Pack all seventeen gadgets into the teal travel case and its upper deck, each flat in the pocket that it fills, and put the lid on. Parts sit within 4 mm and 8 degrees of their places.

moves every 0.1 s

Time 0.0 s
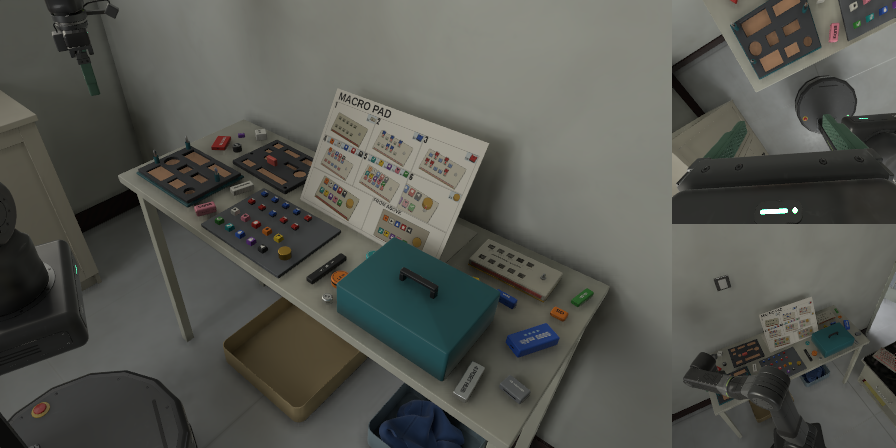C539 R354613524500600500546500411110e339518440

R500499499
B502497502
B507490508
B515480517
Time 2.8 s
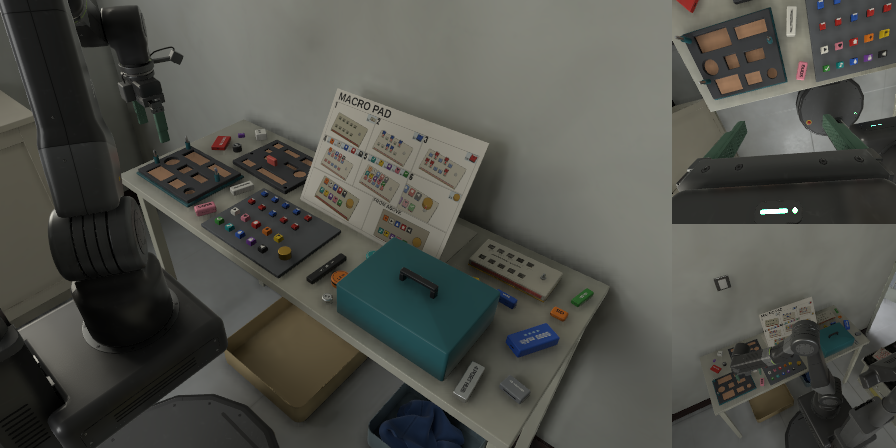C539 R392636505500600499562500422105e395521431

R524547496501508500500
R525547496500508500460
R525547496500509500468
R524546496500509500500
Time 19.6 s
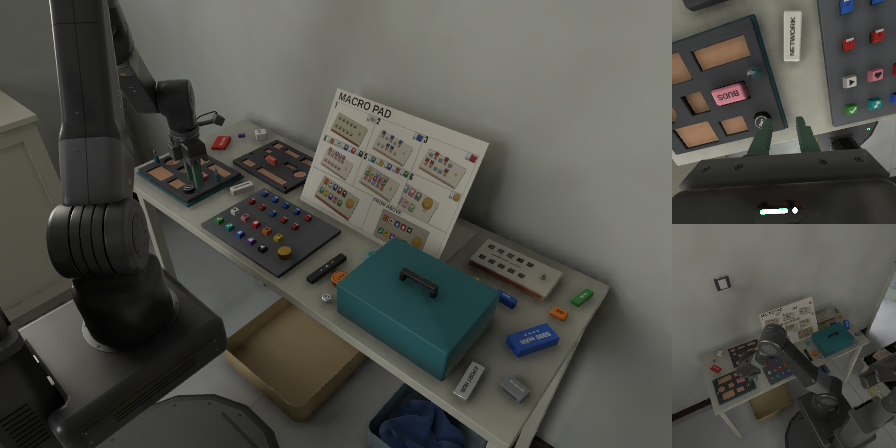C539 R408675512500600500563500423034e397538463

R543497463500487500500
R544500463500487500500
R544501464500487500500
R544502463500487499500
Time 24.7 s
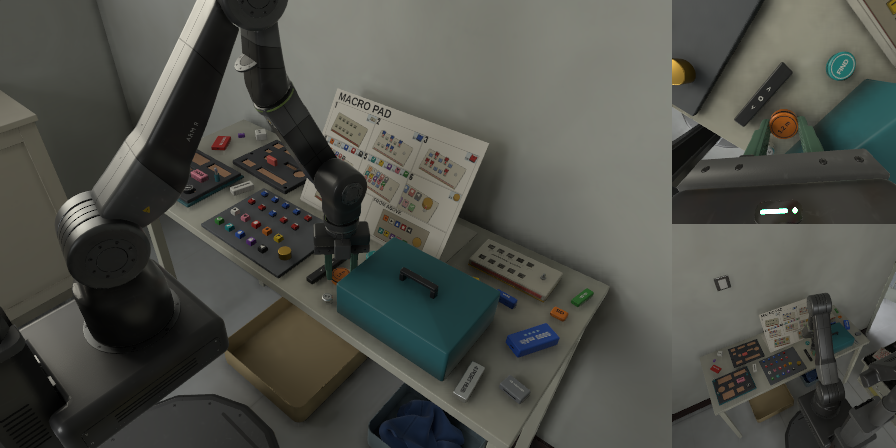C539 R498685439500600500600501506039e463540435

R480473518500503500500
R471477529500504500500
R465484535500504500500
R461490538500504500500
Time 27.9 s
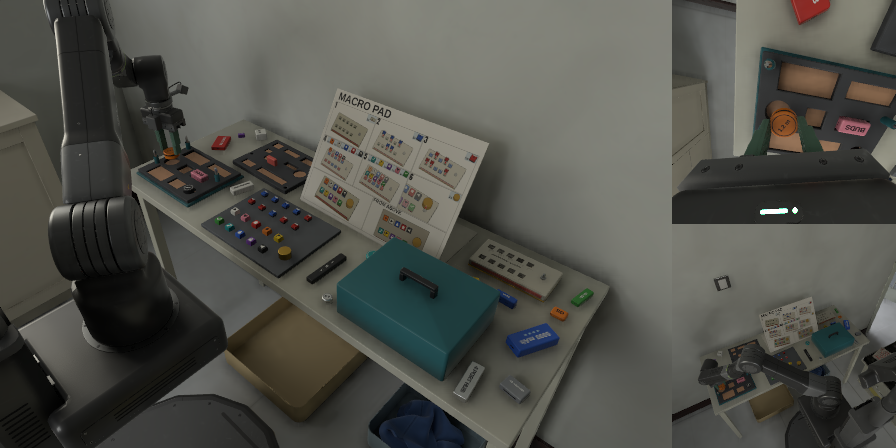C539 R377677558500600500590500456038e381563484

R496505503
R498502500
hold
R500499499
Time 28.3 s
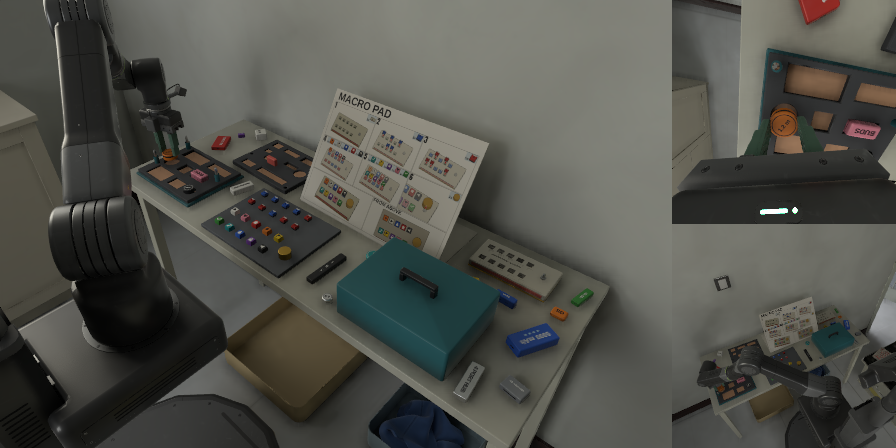C539 R376679559500600500589500455038e380565485

hold
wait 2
R501505499
R501510500
R500511500
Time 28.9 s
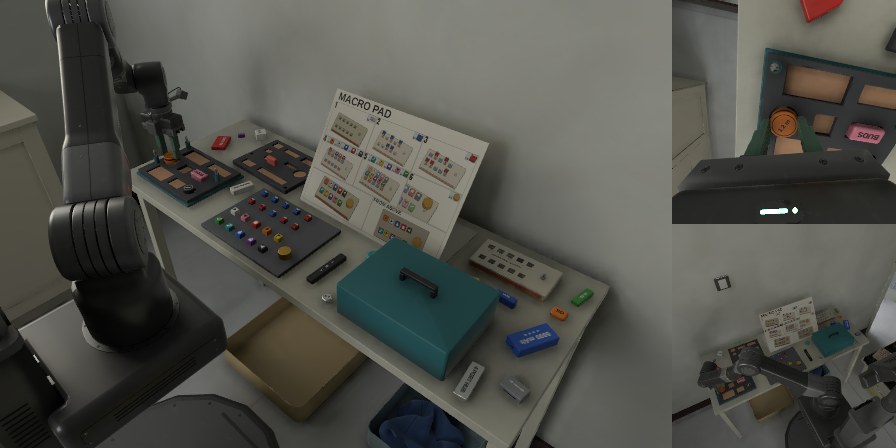C539 R376682560500600500589500455038e380567486

R500507499
R500505498
R500504499
hold
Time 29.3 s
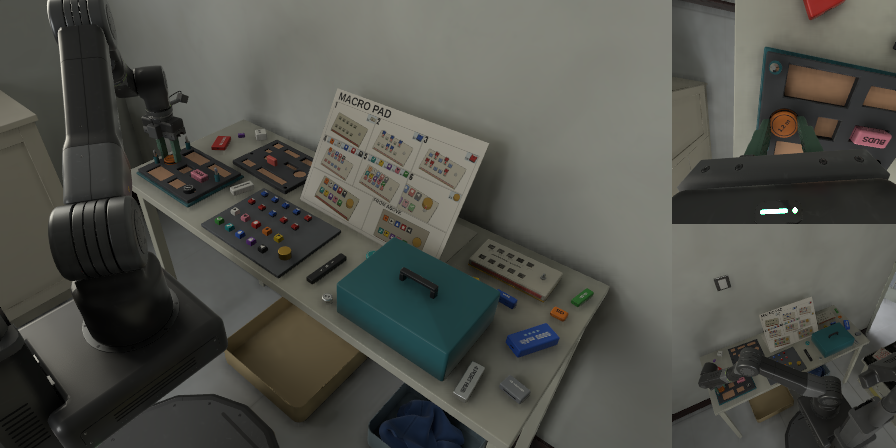C539 R376684560500600500589500455038e379568487

R500501499
hold
hold
R500499499
hold
hold
hold
R500499499500500500510
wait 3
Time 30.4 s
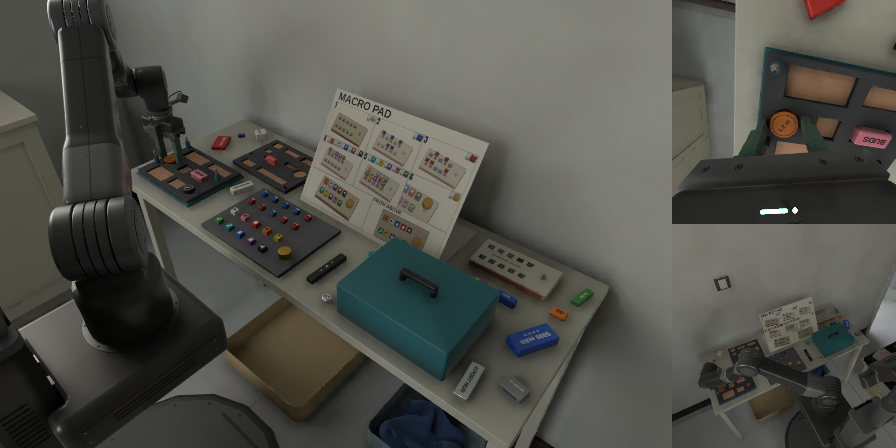C539 R376684560500600500589500455048e379568487

R501496499
R502490500
R506481504500499500500
R514474513500496500500
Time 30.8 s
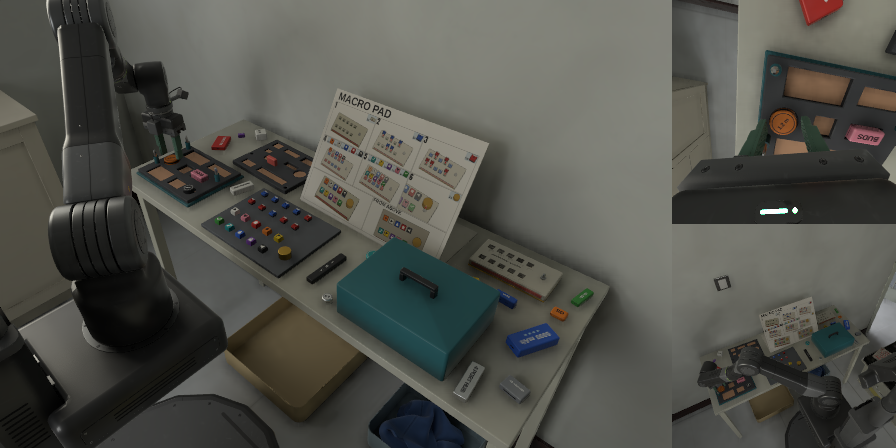C539 R377680561500600500590500456048e380567486

R523473523500492500510
R531480532500489500500
R536490537500488500500
R537500539500487500500
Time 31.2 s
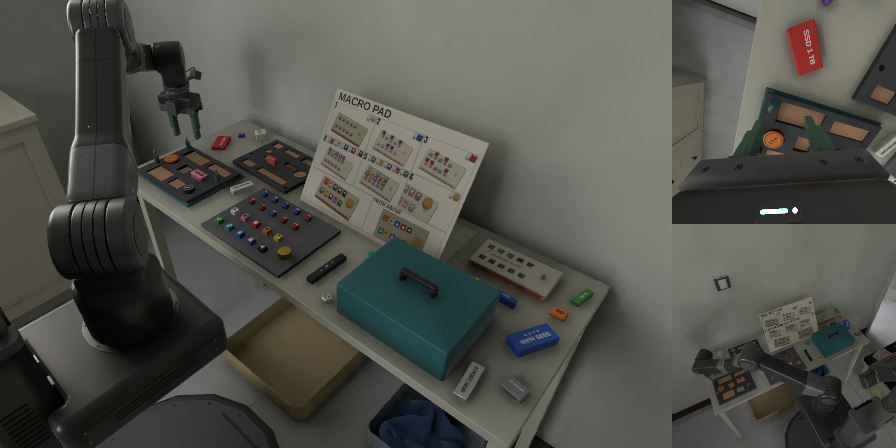C539 R389672574500600500595500469058e387572491

R535506537500488500500
R531510532500490500500
R526511526501492500500
R519513518501494500500
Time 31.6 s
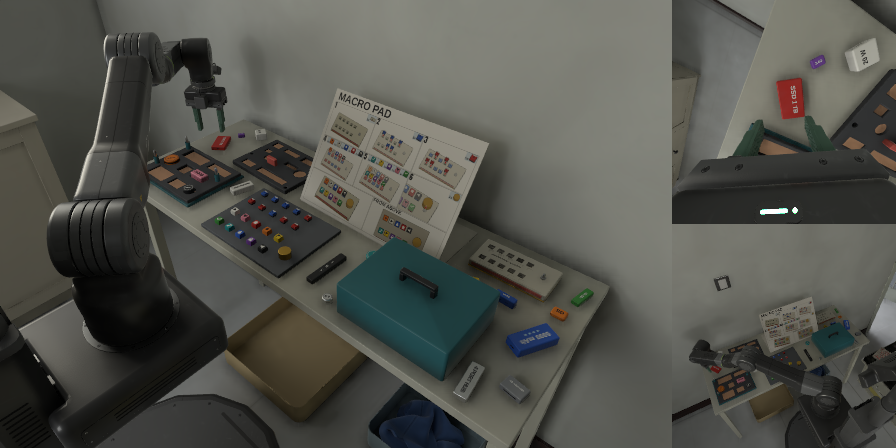C539 R402676588500600499599500484058e395591500

R512513511501495500500
R506511505
R503506502
hold
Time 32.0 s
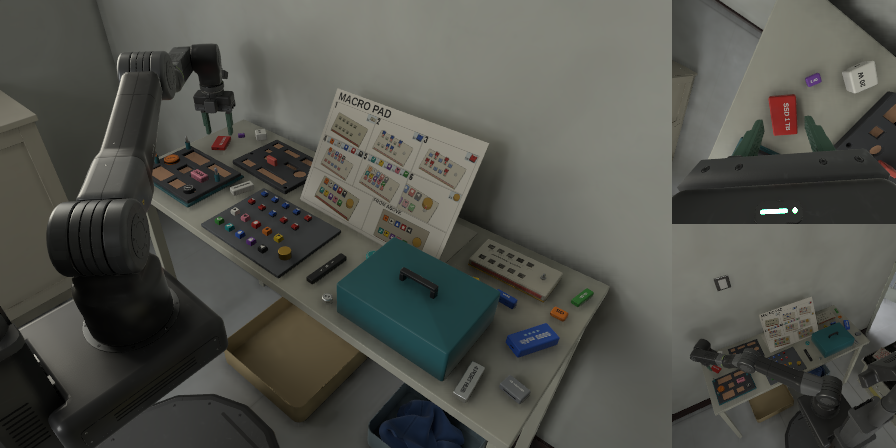C539 R406681592500600500599500489058e396600502

hold
hold
hold
R499506498
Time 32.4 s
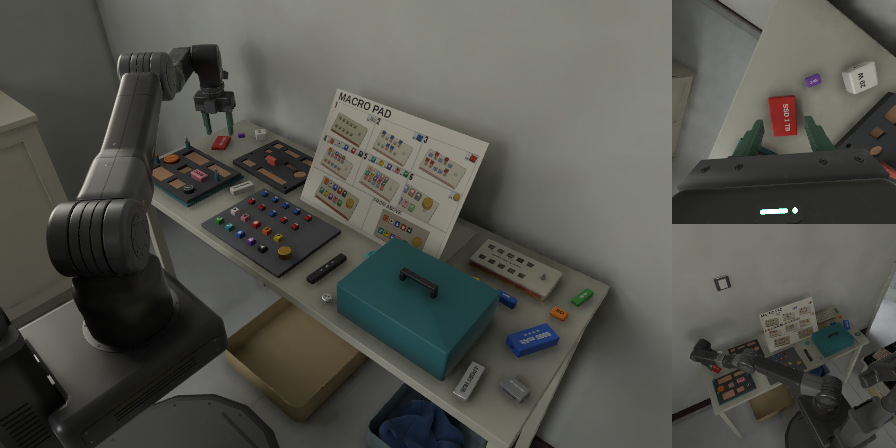C539 R406681592500600500599500489058e396600502

R499513497
R500515498
R501512498
R500509498
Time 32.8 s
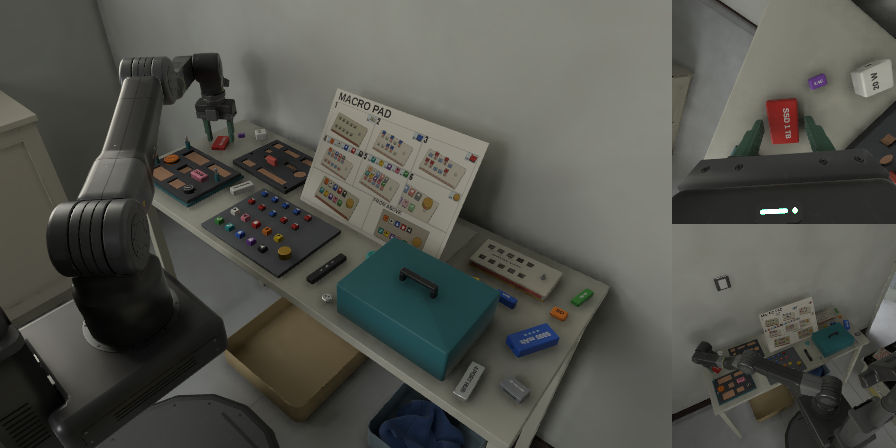C539 R406688591500600500599500489058e396602503

R500506499
hold
hold
hold
R500499498500500500460
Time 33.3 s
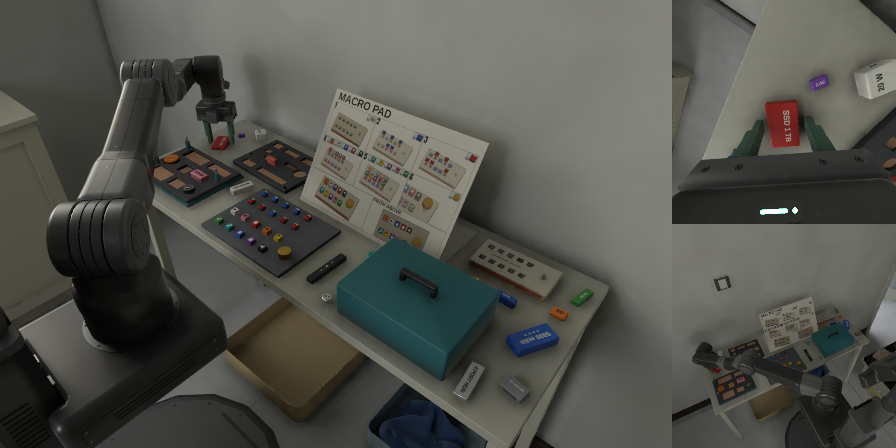C539 R406689591500600500599500489058e396604503

R500499498500500500460
R500499499500500500460
R500499499
R500499499500500500460
R500499498500500500490
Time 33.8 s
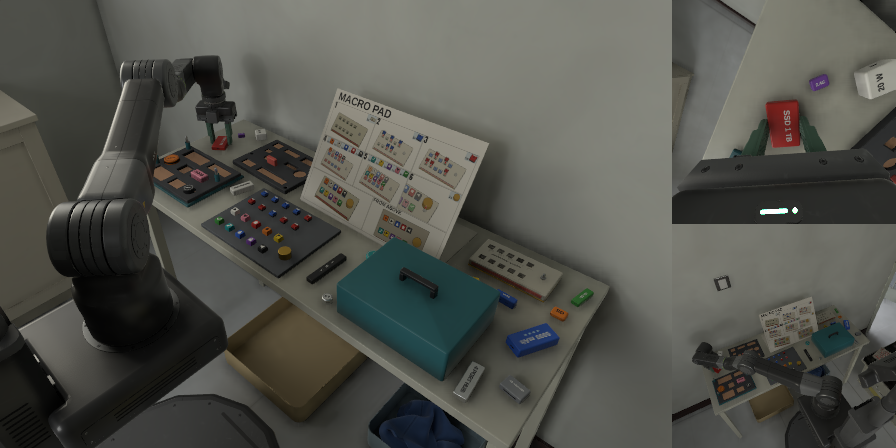C539 R406689591500600500599500489043e396604503

R500499498500500500490
R500499498500500500490
hold
R500499499
hold
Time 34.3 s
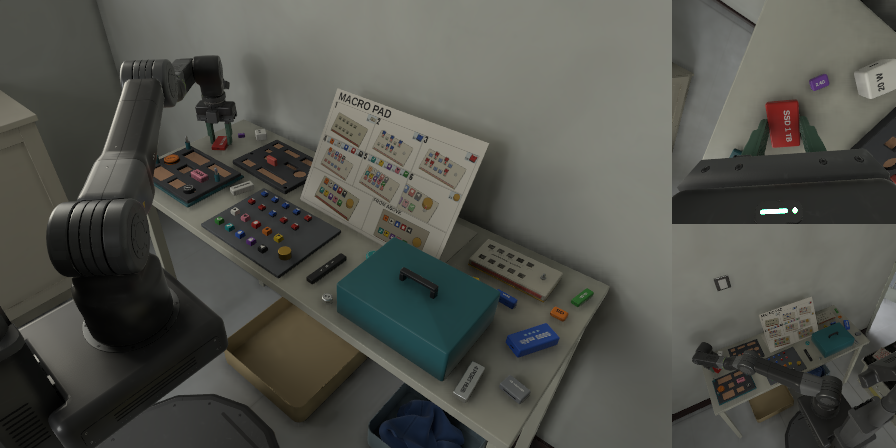C539 R406689591500600500599500489043e396604503

hold
hold
R500492498
R499483497
R496472493501497500500
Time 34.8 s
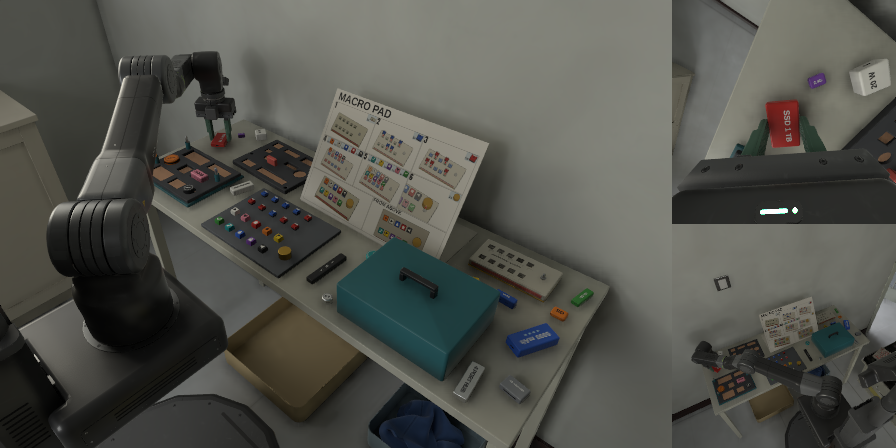C539 R405685591500600500599500489043e396602502

R491467487500493500500
R485468479500489500500
R480476472500485500500
R478483468500482500500
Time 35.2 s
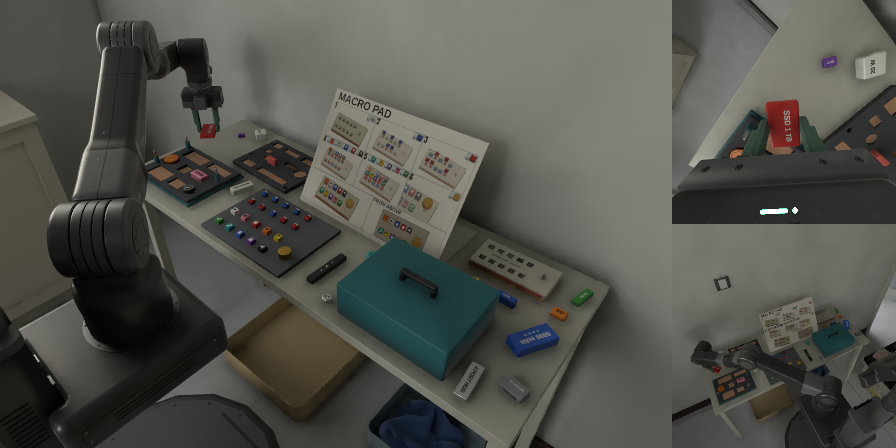C539 R399673582500600500600500508043e393583496

R478488467499482500500
R478491468499482500500
R477493468500482500500
R477494467500482500500
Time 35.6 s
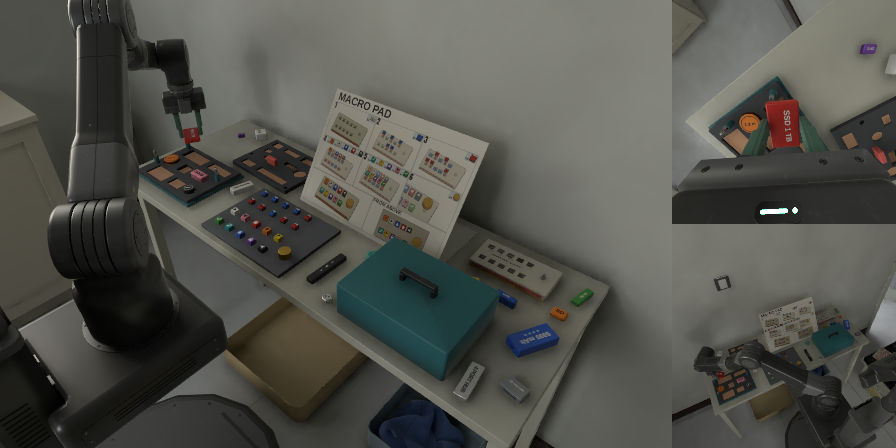C539 R389670568500600500594500534043e388568488

R478496467500482500500
R478497468500482500500
R478498469500483500500
R478501469500483500500
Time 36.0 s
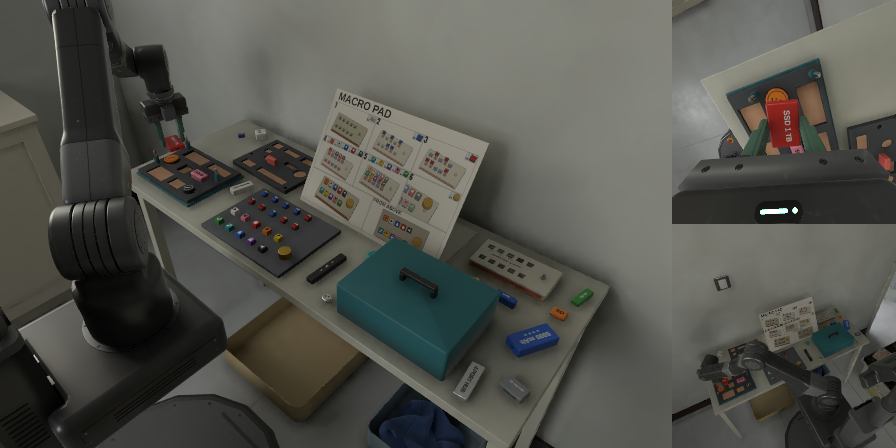C539 R380670555500600500582500557043e383558480

R480504470499484500500
R482509474499486500500
R485513479500488501500
R490516485500492501500
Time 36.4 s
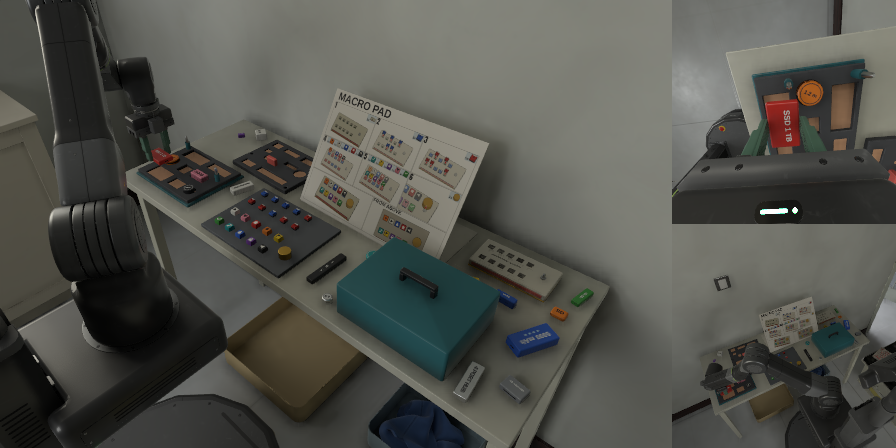C539 R372675545500600500569500572043e379554476

R495516491500495500500
R498513496
R499508498
R500504499
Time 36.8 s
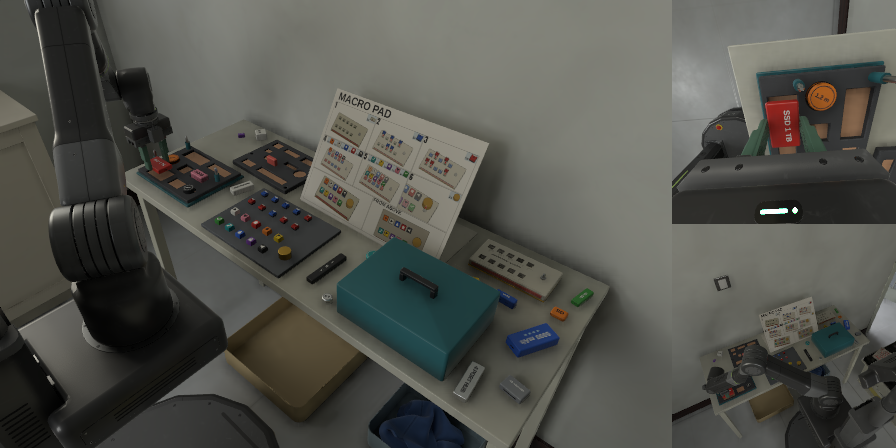C539 R371680544500600500567500575043e377556477

hold
hold
hold
R501504499
R501509498
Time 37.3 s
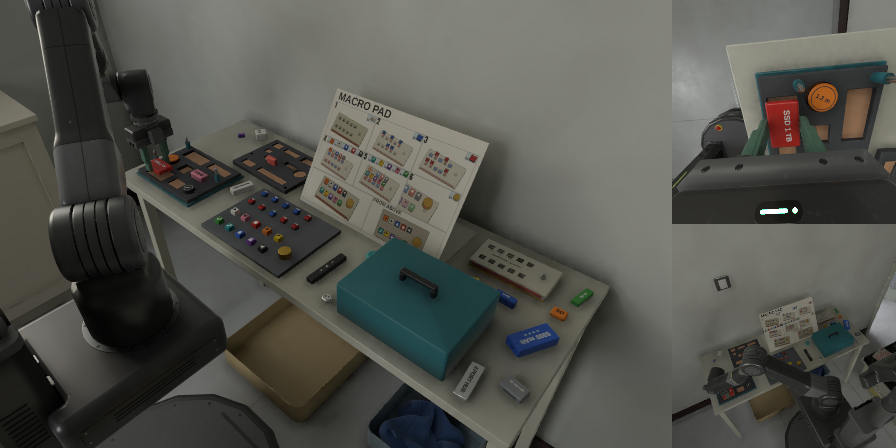C539 R372682544500600500567500574043e377557478

R500510498
R500507499
R500505499
R501503499
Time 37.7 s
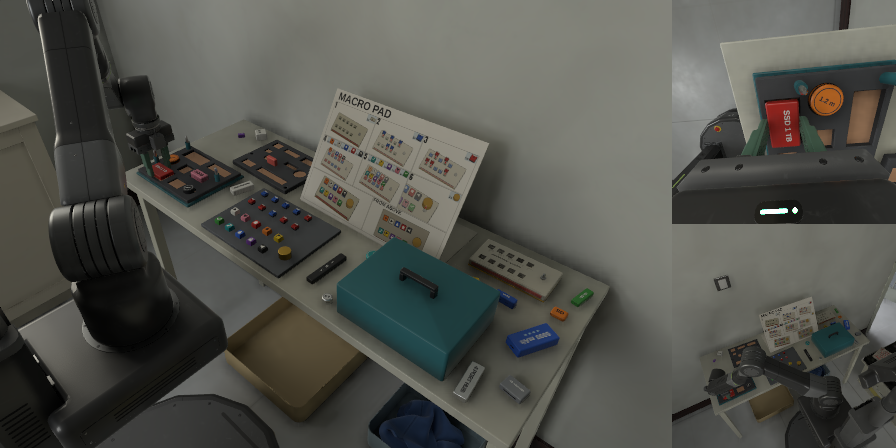C539 R372685544500600500567500574043e376559479

R500501499
R500500499
R500500499
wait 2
R500500499500500500510
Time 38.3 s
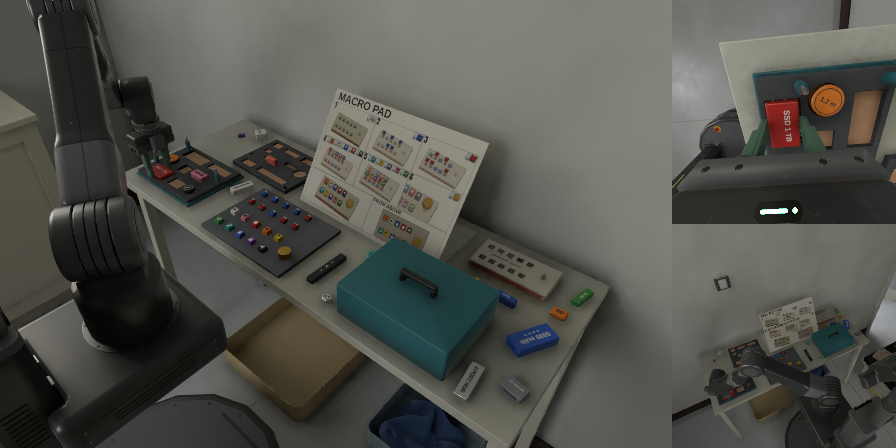C539 R372685544500600500567500574043e376559480

R500500499500500500507
hold
hold
R502495498
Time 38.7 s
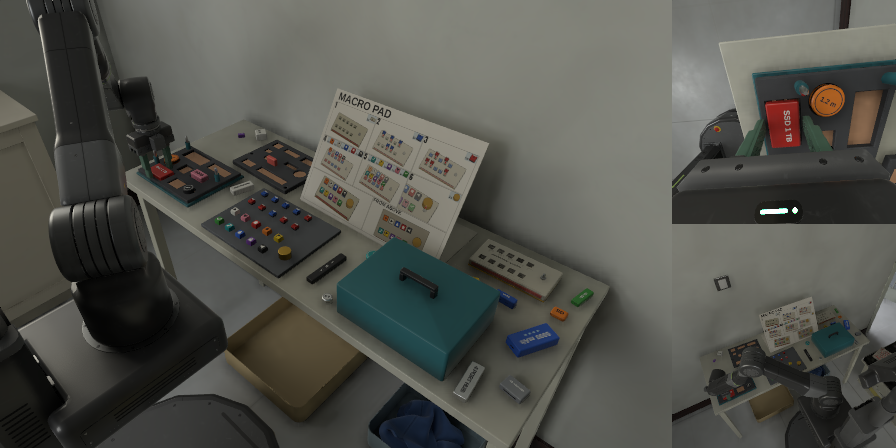C539 R372685543500600500567500574050e376560480

R504487497500501500500
R513481491500504500500
R525479482500507500500
R538482474500510500504
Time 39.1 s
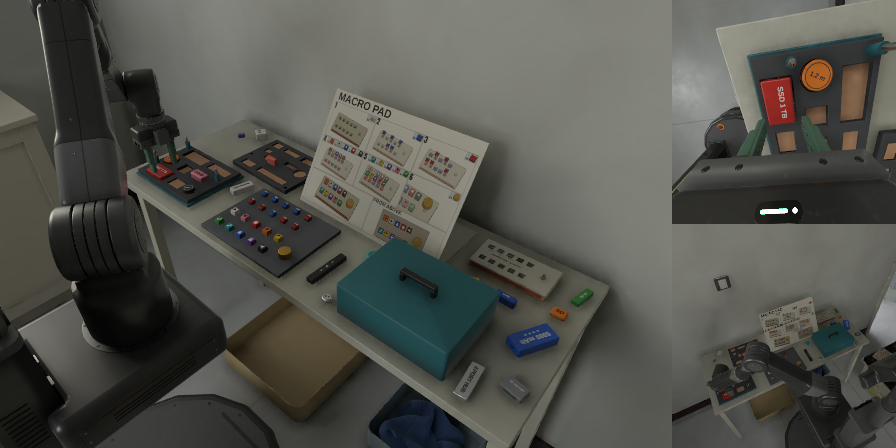C539 R379678538500600500572500569050e380553476

R546487468500512500500
R551491464500514500500
R553494463500515500500
R553495463500514500500
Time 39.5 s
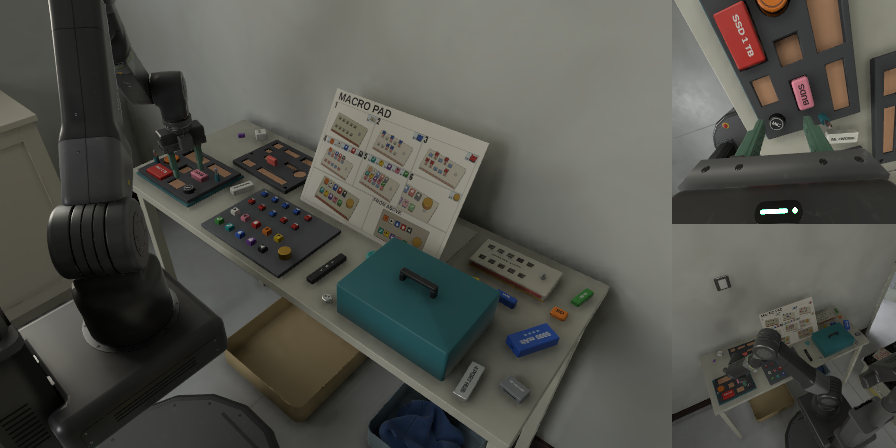C539 R401675524500600500585500553054e392543469

R552496463500514500500
R552496463500514500500
R553496463500515499500
R553496463499515499500
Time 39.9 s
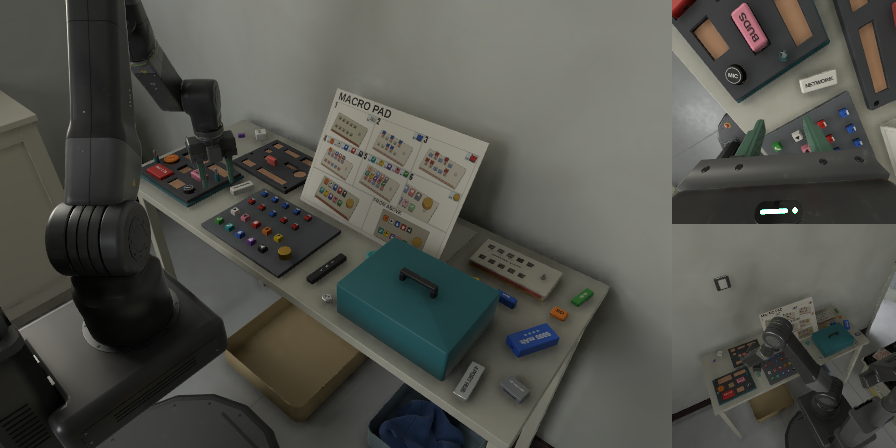C539 R424673508500600500594500533054e405537462

R553496463499514499500
R553496464500514500500
R553496464500514500500
R553496463500515499500
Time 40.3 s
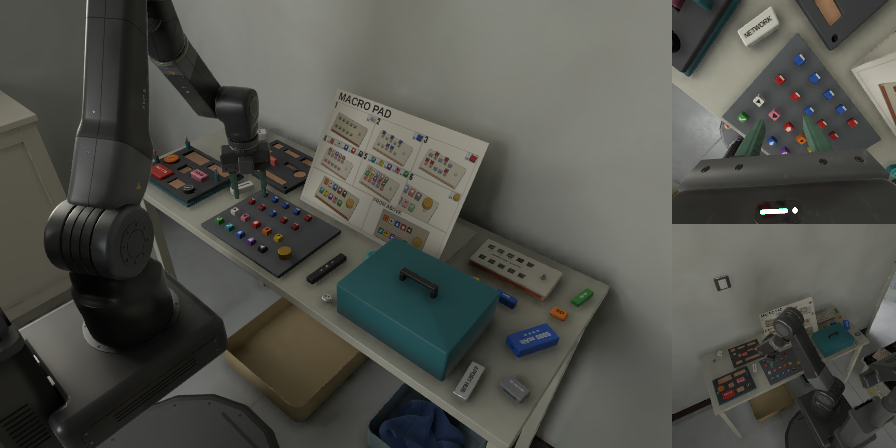C539 R446672493499600500599501513054e418533456

R553496463500514499500
R552496463499514499500
R553495464499514499500
R553495464500515499500
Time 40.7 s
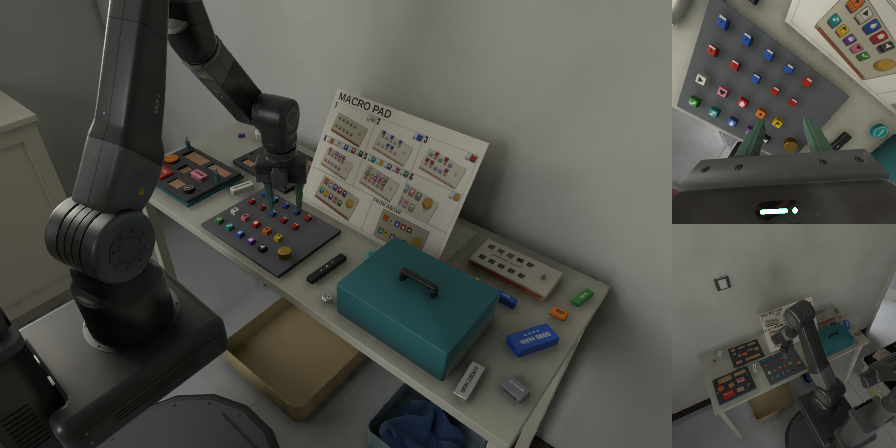C539 R469670478499600500600501491054e431532448

R553496464500515499500
R553496464499514499500
R553496464499514500500
R554496464500514500500
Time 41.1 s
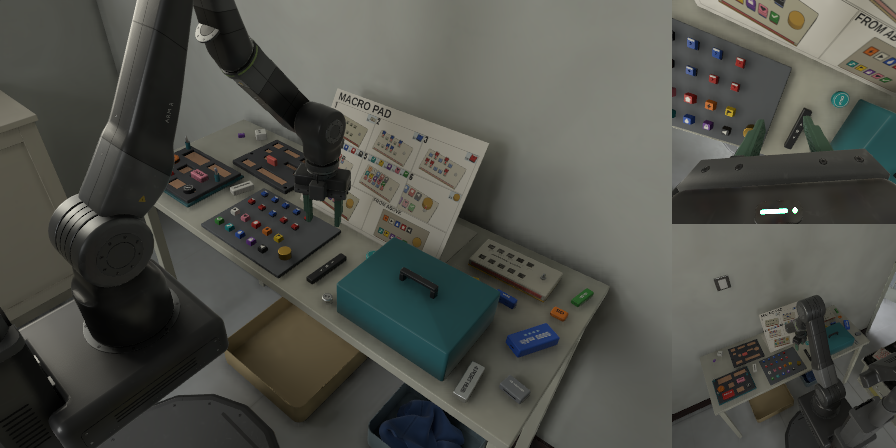C539 R491669462499600500595501470054e445533440

R553497464500514499500
R553497464499515499500
R553497464499515499500
R553497464500514499500
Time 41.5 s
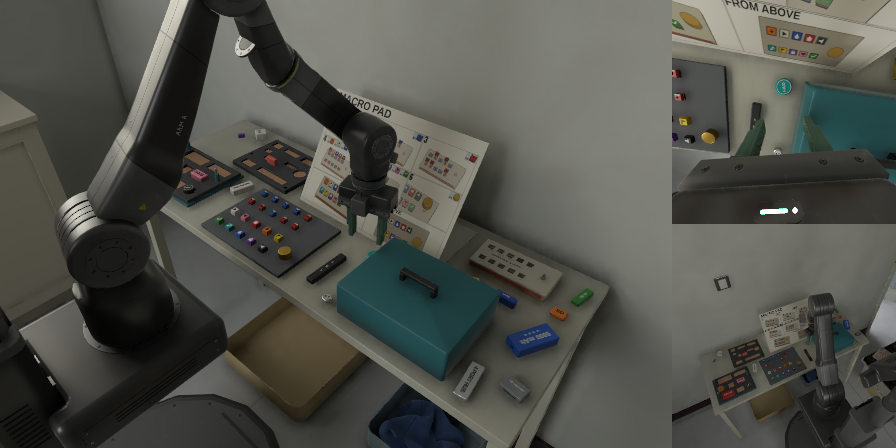C539 R514668447499600500587501450054e458536432

R553498464500514499500
R553498464499514500500
R552499464499515500500
R552499464500515499500
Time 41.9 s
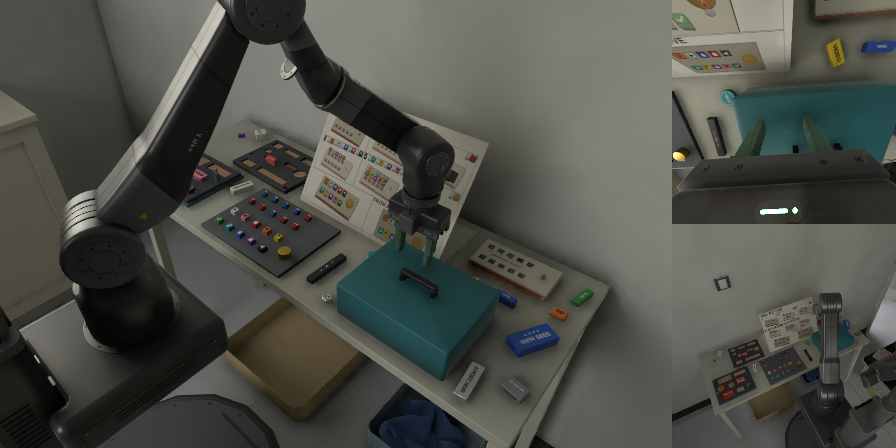C539 R537667432499600500574501433054e471542424

R552498464500514499500
R552498464499514499500
R551499464499514499500
R551499464500515499500
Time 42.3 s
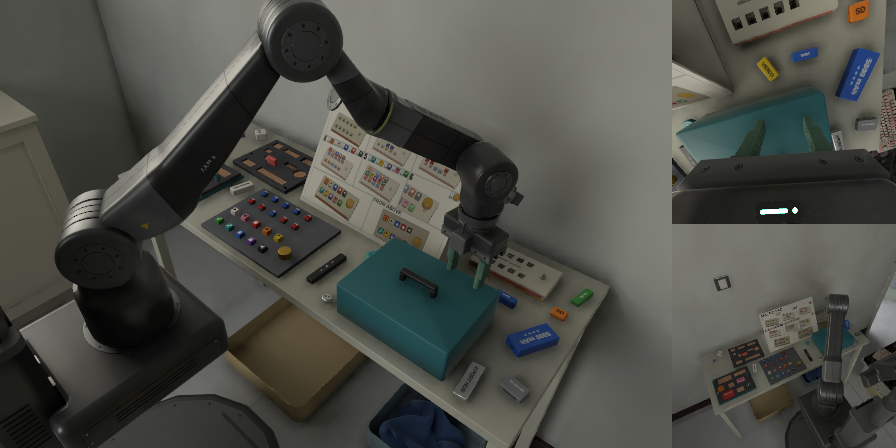C539 R560667416500600500558500419054e483552417

R551499464500515499500
R550501465500514500500
R547504468500513500500
R541511472500511499500
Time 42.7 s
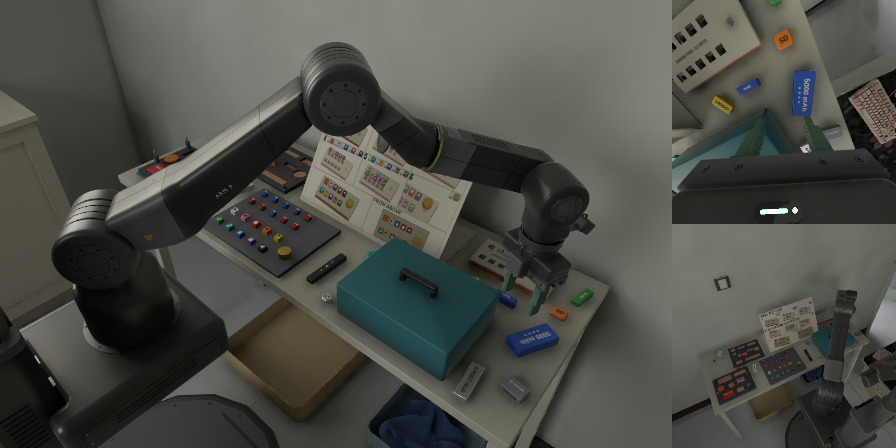C539 R581669402499600500540501408054e496568409

R532518478500509499500
R520522485500506499500
R509523493
R502519498499501499500
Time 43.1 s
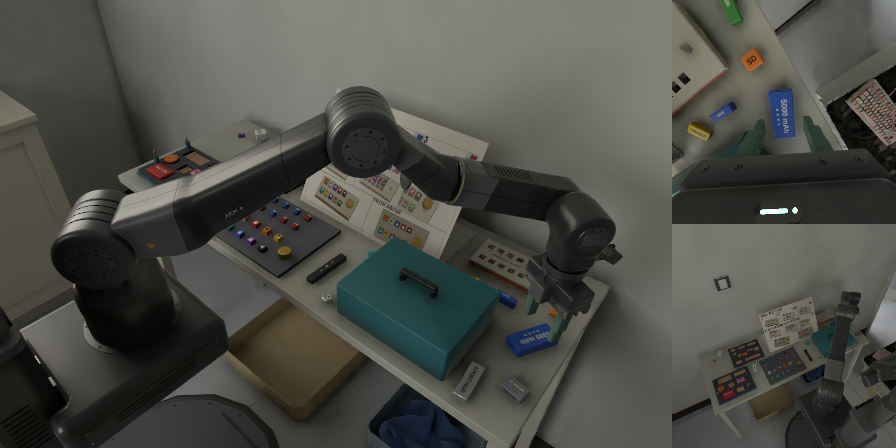C539 R589678397499600500534500406054e504582405

R499513500
R499507501
hold
hold
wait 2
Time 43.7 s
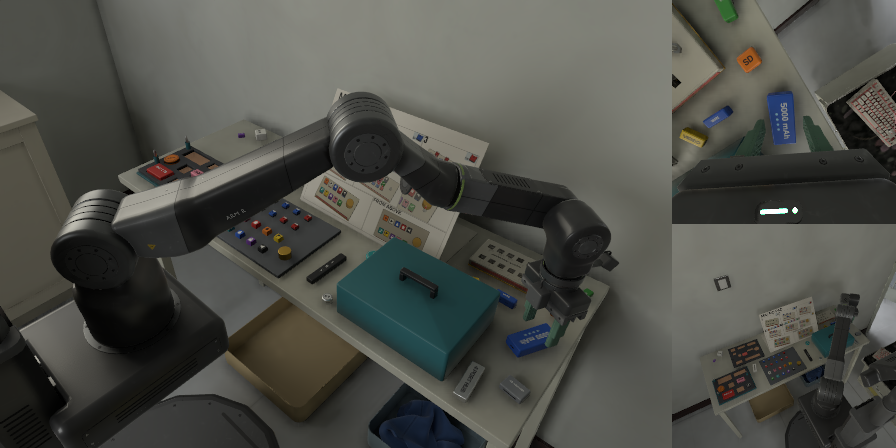C539 R589681397500600500533500406054e505584406

hold
R497498500
hold
hold
hold
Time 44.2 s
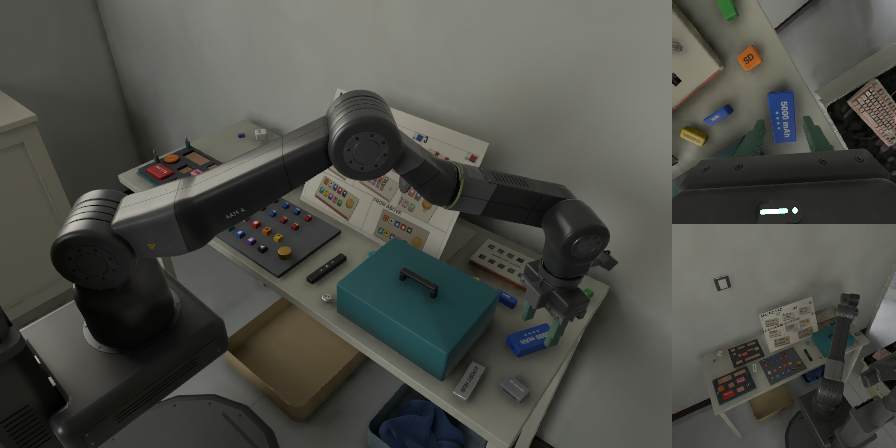C539 R589681397500600500533500406054e505584406

R497505500
R495511500
R496513500
R497510500
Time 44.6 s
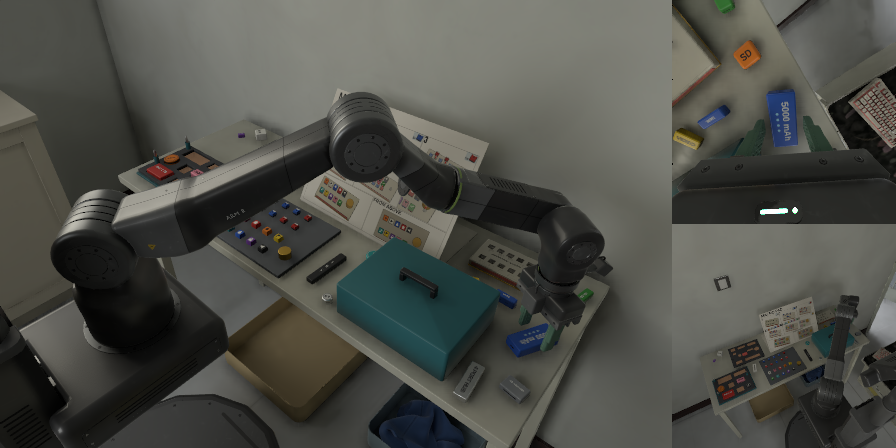C539 R588685397500600500533500406054e505585406

R498507500
R499505500
hold
hold
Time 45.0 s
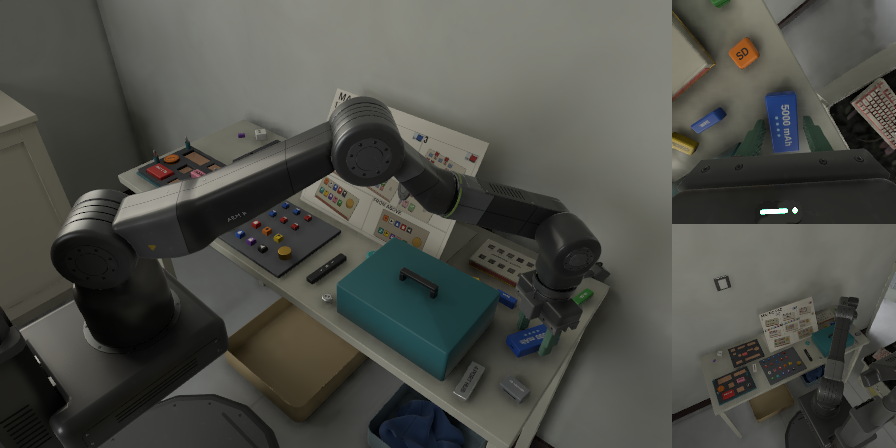C539 R588688397500600500533500406054e506586406

R499499500500500500460
R499499500500500500460
R499500500500500500460
hold
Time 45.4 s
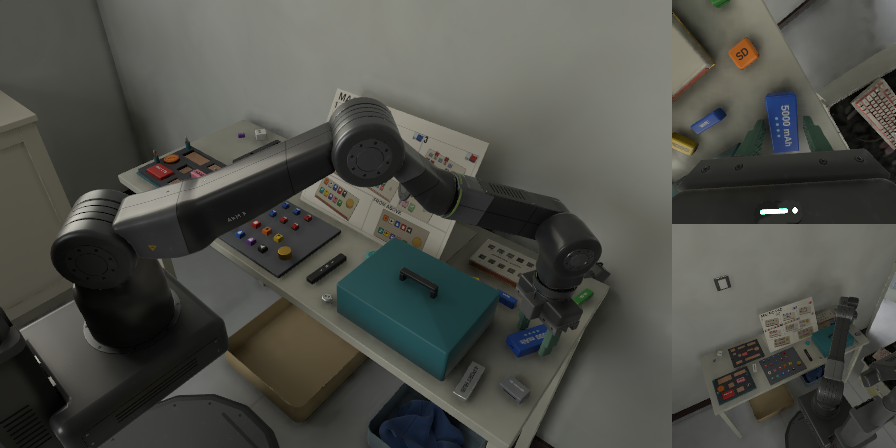C539 R588688397500600500533500406054e506586406

R498499500
R498498500500500500490
R499498500500500500490
R499498500500500499490
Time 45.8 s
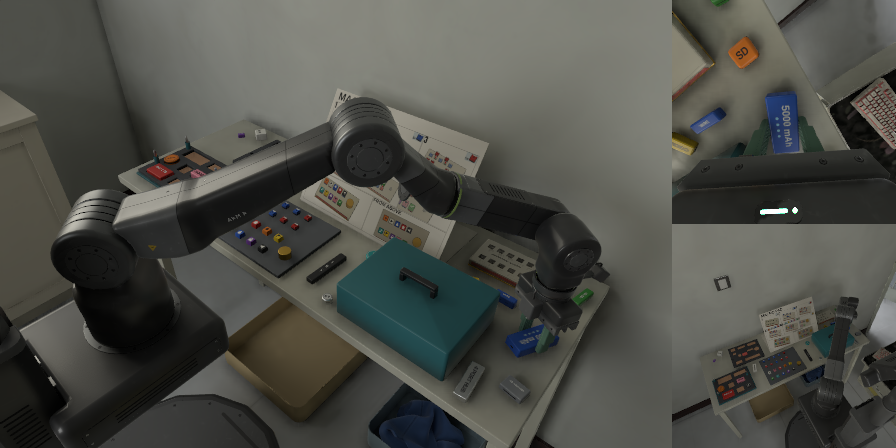C539 R588688397499600499533500406039e506586406

hold
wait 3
R499499500
hold
hold
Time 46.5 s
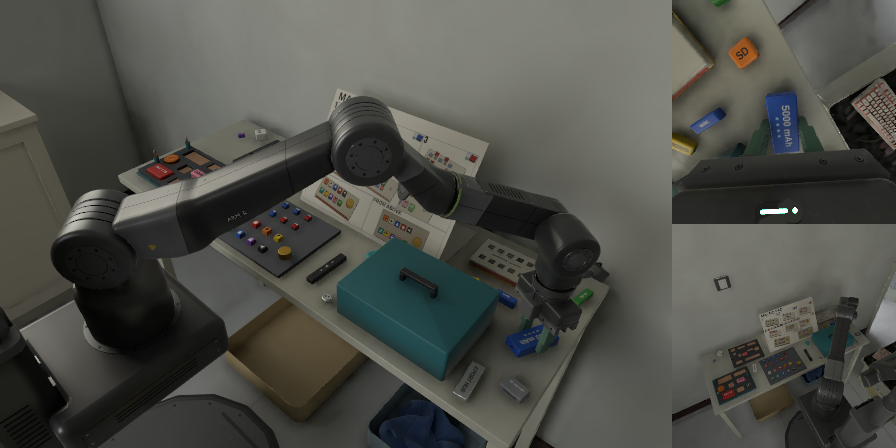C539 R588688397500600499533499406039e506586406

R499490500
R499480500
R499467500
R498460501
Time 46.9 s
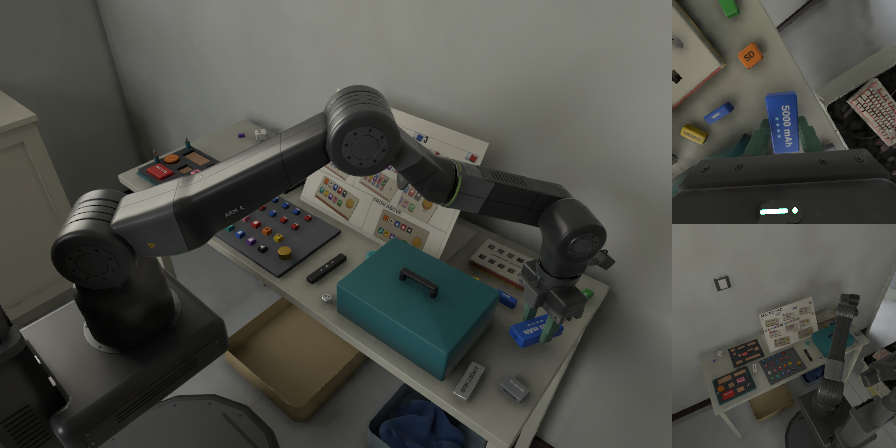C539 R588678397500600500533499406039e504582406

R493460505500498501500
R485465512500496501500
R473473523500492500500
R461481532500488500500
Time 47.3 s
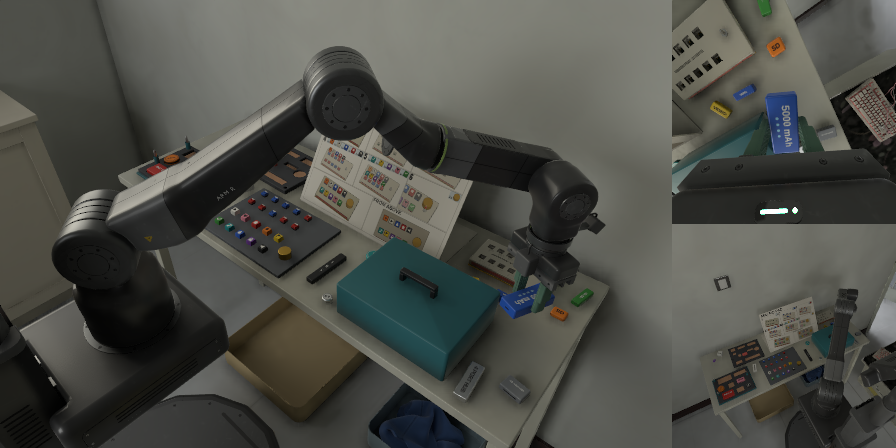C539 R580665404500600500541500409039e497569408

R454490538500486500500
R452496540500486500500
R451498541501486500500
R451499541501486501500
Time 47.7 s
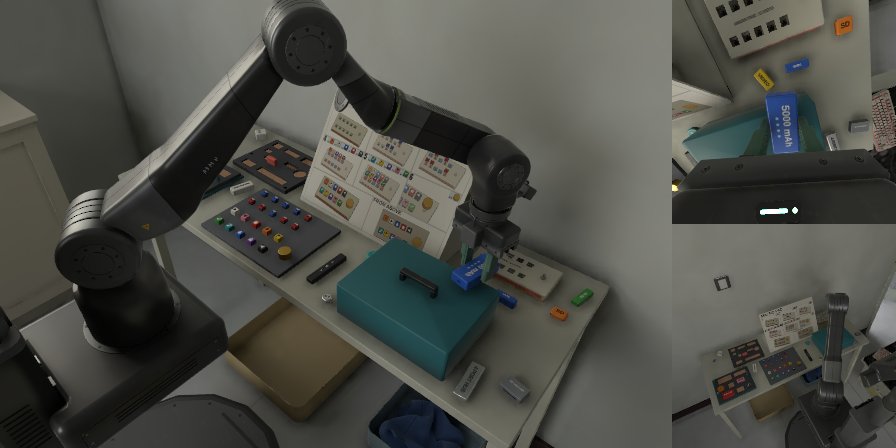C539 R559664421501600500560500420039e485553417

R452499541500485501500
R452500541500485500500
R451500541500486500500
R451500541500486500500
